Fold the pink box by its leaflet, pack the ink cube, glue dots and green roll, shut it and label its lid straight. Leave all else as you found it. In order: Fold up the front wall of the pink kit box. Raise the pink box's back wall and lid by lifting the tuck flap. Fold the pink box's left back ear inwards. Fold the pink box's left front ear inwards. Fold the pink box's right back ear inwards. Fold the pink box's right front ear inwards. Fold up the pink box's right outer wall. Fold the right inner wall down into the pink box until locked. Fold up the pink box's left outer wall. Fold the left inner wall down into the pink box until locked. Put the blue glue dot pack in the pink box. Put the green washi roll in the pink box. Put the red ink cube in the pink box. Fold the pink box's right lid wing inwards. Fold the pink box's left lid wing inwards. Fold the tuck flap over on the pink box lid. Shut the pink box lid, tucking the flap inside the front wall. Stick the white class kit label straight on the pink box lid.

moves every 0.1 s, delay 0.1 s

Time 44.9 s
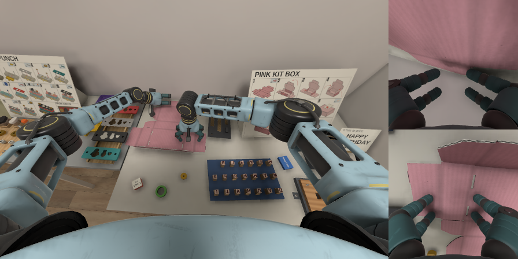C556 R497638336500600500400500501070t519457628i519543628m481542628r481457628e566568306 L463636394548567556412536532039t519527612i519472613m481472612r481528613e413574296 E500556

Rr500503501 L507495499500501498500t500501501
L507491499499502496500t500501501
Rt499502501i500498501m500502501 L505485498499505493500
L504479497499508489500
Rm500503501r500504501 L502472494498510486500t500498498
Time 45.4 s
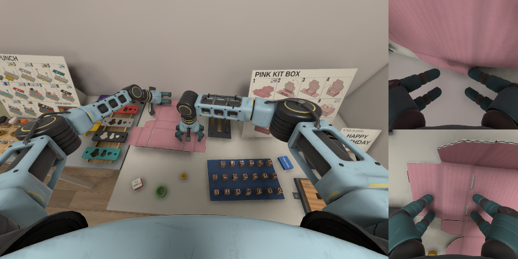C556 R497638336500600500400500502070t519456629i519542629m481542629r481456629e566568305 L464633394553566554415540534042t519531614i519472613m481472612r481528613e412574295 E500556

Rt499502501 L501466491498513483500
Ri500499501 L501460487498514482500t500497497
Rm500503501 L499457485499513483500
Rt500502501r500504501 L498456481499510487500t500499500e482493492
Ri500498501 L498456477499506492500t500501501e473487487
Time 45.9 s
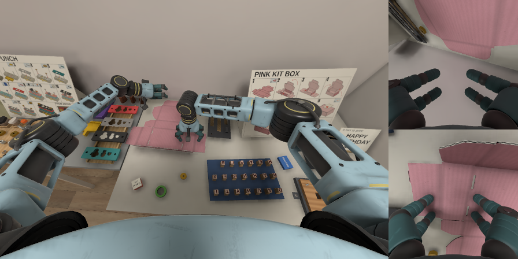C556 R497638336500600500400500502069t518458629i519543629m481543629r481457629e566568306 L464617389575552541434559547039t519527612i519472613m481472612r481528613e409575293 E500556

L499458472e466484480
L499461467e464482477
L499465463
Rt500501501m500503501 L499468460
L499472457
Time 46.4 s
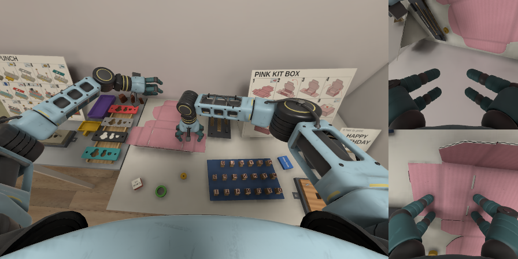C556 R497638336500600500400500502069t519458629i519543629m481543629r481457629e566568306 L464601376578549538438562548040t519528613i519472613m481472612r481528613e396569285 E500556

L498477455
L499487471
L500502502
L502515530
L502525545
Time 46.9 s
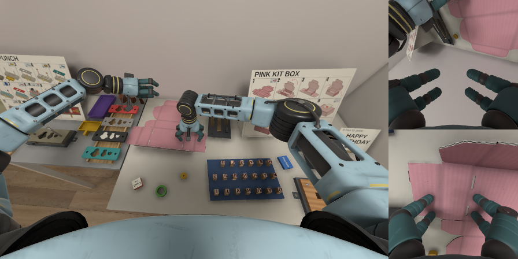C556 R498638336500600500400500502069t519457629i519543629m481542629r481457629e566568306 L463595366579549538438562548040t519528613i519472613m481472612r481528613e387564275 E500556

Rr500505500 L501530546e533515533
L499534542
Rm500504500 L495534535500502503500
Ri500499500 L488532526499505507500
L486525516499506509500
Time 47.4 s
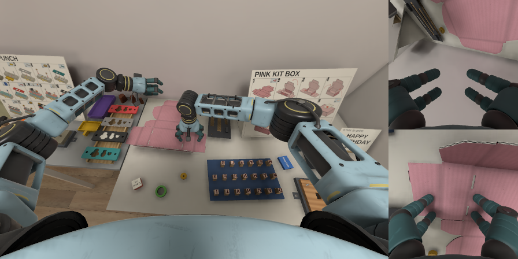C556 R497638336500600500400500502069t519457629i519543629m481542629r481458629e566568306 L462607383579549536439562550040t519528613i519472613m481472612r481528613e401571288 E500556

Rt499500500 L490514508499504507500
Rr500503500
hold
hold
Ri500499501
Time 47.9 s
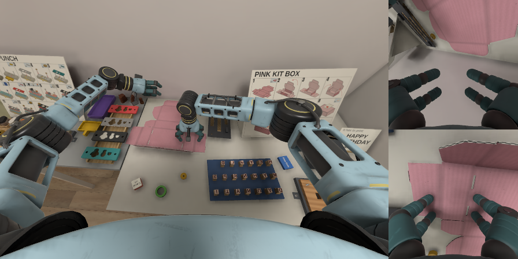C556 R497638336500600500400500502069t519457629i519543629m481543629r481458629e566568306 L459612386577555531437558552040t519528613i519472613m481472612r481528613e407571294 E500556

hold
L500501501
Rm500504501 L499502502
hold
Rr500502501
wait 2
R500492498500498500500t500508491i500485484m500487484r500515484
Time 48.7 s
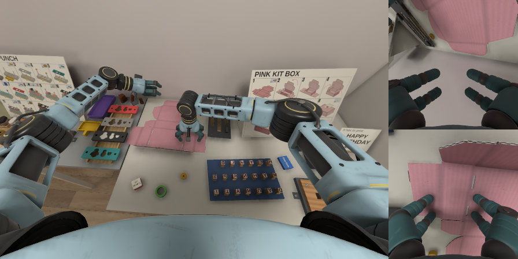C556 R497638336500600500400500502069t518457629i519543629m481542629r481458629e566568306 L459613386577555531437558552040t519528613i519472613m481472612r481528613e408571294 E500556

R499474496500495500500t500515483i500485483m500486483
R494464491500483500500m500486484r500512484
R490467482500471500500t500509489i500493490m500492490r500506490
R486477475500462500500t500508494i500493494m500492494r500507494e493487503
R484484474501458499500t500509497i500492497m500492497r500508497e489488503
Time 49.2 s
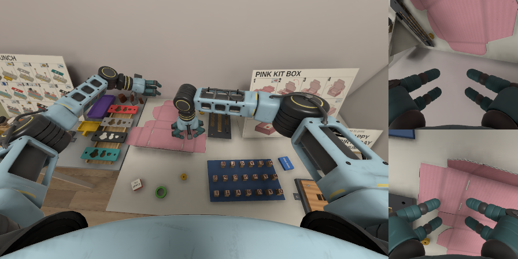C556 R495628331500600500402500480037t518473611i519527612m481527612r481473612e567564305 L459613385577555531437558552040t519528613i519472613m481472612r481528613e407571292 E500556

R483490476502457498500t500509498i500491498m500491498r500509498
R483494477504457496500t500507496i500490494m500490494r500510494
R481498478507458495500t500503499i500496499m500496499r500504499
R481501479510459494500t500504498i500493496m500493496r500507496
R481505480512459493500t500499502i500502502m500501502r500498502 L501499498
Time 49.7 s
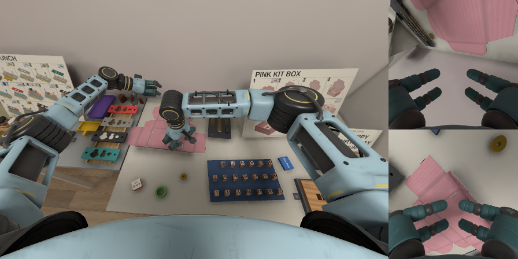C556 R487625321503600507433507426016t519484607i519516607m481516607r481484607e562560306 L459613385577555531437558552040t519528613i519472613m481472612r481528613e408571292 E500556

R481506480513460492500i500502502r500498502
R482509482513462493500t500498502
R484510485512466494500i500501501e478494498
R490514492508477496500e485498498
R496518499
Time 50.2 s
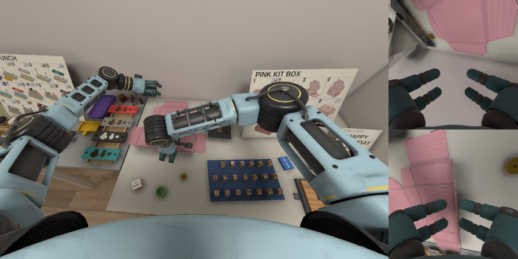C556 R480629315504596527483527405018t519483609i519517609m481517609r481483609e552558306 L459613385577555531437558552040t519528613i519472613m481472612r481528613e408571292 E500556

R501521504
R502521505
R502514504
R501507501
hold
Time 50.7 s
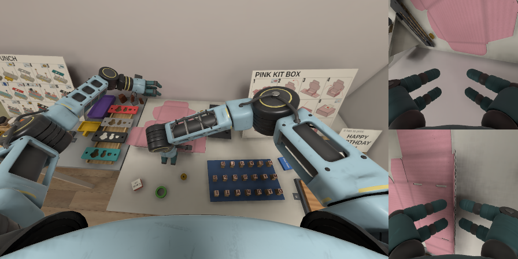C556 R479636316504596529489529405018t519483609i519517609m481517609r481483609e550561305 L459613385577555531437558552040t519528613i519472613m481472612r481528613e408571292 E500556

R501500499501500500500
hold
hold
hold
Rt500505500i500495500m500495500r500505500
hold
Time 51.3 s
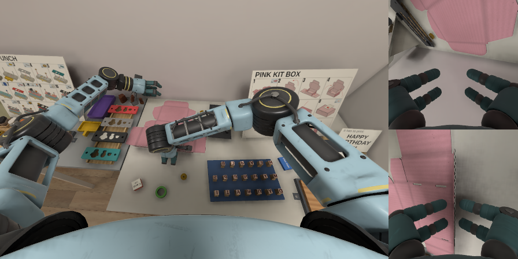C556 R479637316504595530489530405017t519483609i519517609m481517609r481483609e550561305 L459613385577555531437558552040t519528613i519472613m481472612r481528613e408571292 E500556

Rt500505500i500495500r500505500
Rt500505500i500495500m500495500r500505500
Rt500505500i500495500m500495500r500505500
Rt500505500i500495500m500495500r500505500
Rt500505500i500495500m500495500r500505500
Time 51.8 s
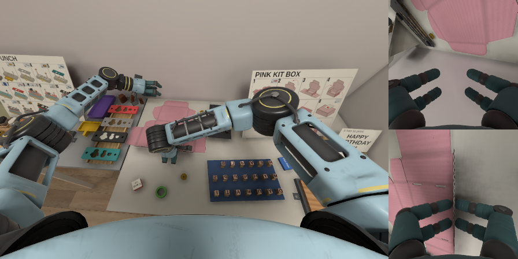C556 R479637316504595530489530405002t519491609i519509609m481509609r481491609e550561305 L459613385577555531437558552040t519528613i519472613m481472612r481528613e408571292 E500556

Rt500501499i500499500m500497500r500503500
Rt500501498i500498498m500498498r500502498
Rt500503497i500496496m500496496r500504496
Rt500504497i500494495m500495495r500505495
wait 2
Rr500504497
R501499498502499500500
R502500496505498500500
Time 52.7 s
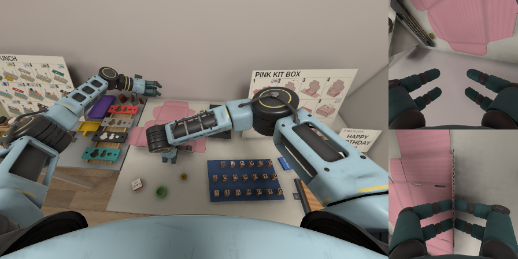C556 R479637317504595530489530405000t519493609i519507608m481507608r481493608e550561305 L459613385577555531437558552040t519528613i519472613m481472612r481528613e408571292 E500556

R502500493509497500500
R503501491511497499500
R503500491511497499500
R503501492511497499500
R502501492511497499500
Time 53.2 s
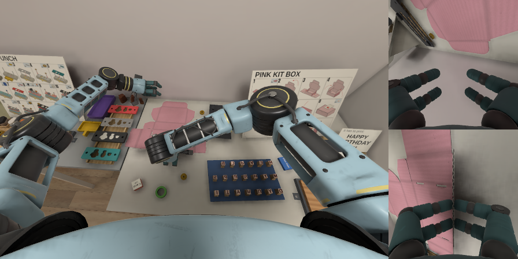C556 R480637315503591541493541409000t519493608i519507608m481507608r481493608e548560305 L459613385577555531437558552040t519528613i519472613m481472612r481528613e408571293 E500556

R502501493512497499500
R502501494512498500500
R501501495512499500500
R501501496512500500500
R501501497512500499500
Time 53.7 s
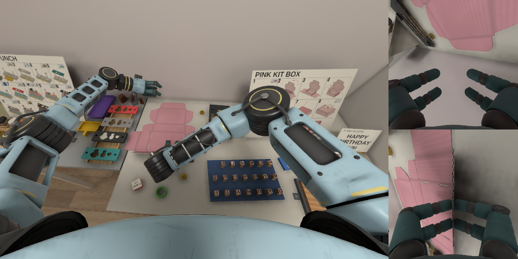C556 R480637313502583556496556417000t519493609i519507608m481507608r481493608e545560304 L459613385577555531437558552040t519528613i519472613m481472612r481528613e408571293 E500556

R501501497510500499500e490507496
hold
hold
hold
hold
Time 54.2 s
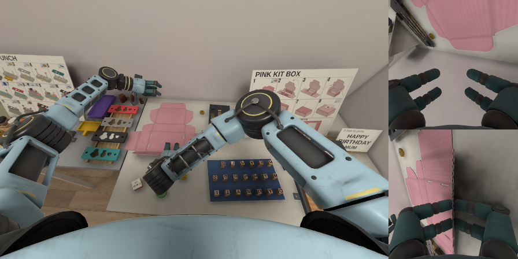C556 R480637312503576565497565424000t519493609i519507608m481507608r481493608e541561303 L459613386577555531437558552040t519528613i519472613m481472612r481528613e408571293 E500556

R502497501494499503500 L499508502499496502500
R503495502487499505500 L498518506499493504500
R505493504482498507500 L497526509498490505500
R505492504480498508500 L497528509498489505500
R504491504480497508500 L497528509497488505500
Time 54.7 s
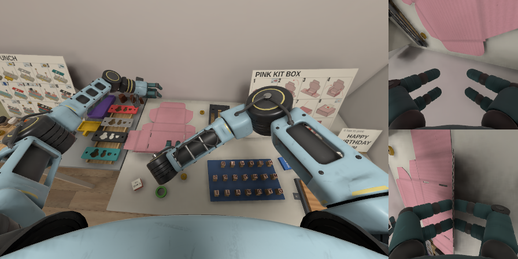C556 R481636313498584554495554416000t519493608i519507608m481507608r481493608e547560305 L458619388572559536431556546040t519528613i519472613m481472612r481528613e409572293 E500556

R503491503480497508500 L496528509498488505500
R503492503479497508500 L496527509498488506500
R504492503479498509500 L496526508498489505500
R504492504479498509500 L497518506498492504500
R504492504481498508500
